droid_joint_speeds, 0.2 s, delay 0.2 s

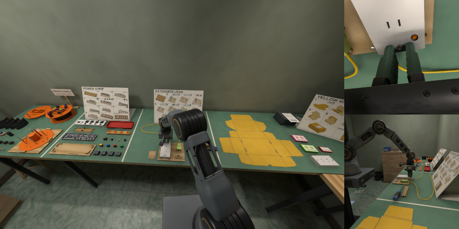R joints -20 48 89 0 43 27, 540 175 46, 0 0 -100, 11 99 0, 16. Torso joints 508. Base. Camera 24 162 745, 75 -4 -66, -6 -100 0

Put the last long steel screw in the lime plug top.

[0.00, -0.01, -0.01, 0.00, 0.01, 0.00, 0.86, 0.000, 0.000, 0.000, 0.00]
